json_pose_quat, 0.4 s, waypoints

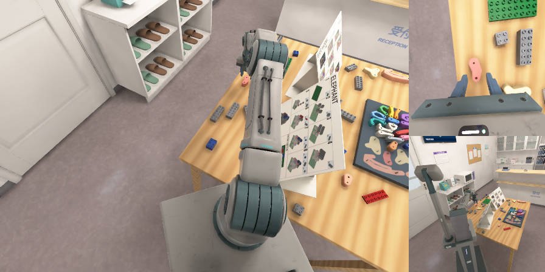R 723 -312 67, 13 -14 -98, -70 -71 1, 43. Base. Head -16 58. Camera -10 131 788, 51 -15 -85, -28 -96 0
{"arm": {"position": [0.723, -0.312, 0.067], "rotation": [0.040, 0.921, -0.378, 0.090], "gripper": 0.043}, "base": [0.000, 0.000, 0.000], "head": [-0.279, 1.013]}

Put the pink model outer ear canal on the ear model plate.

{"arm": {"position": [0.727, -0.313, 0.027], "rotation": [0.041, 0.920, -0.377, 0.093]}}
